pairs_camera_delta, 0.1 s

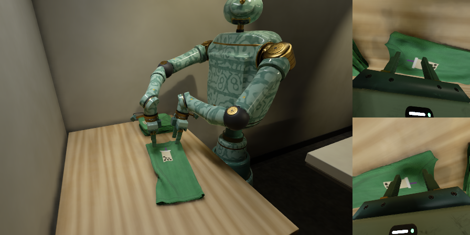R -115 120 958, 4 91 41, -23 -39 89, 57. L -2 110 982, -23 91 35, 23 40 -89, 56. Base. Camera 560, 0 -92 -40

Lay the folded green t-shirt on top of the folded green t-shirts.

R: position x=+0 y=+6 z=+0 | L: position x=+2 y=+6 z=+1 | base forward=+0 left=+0 turn_left=+0.0
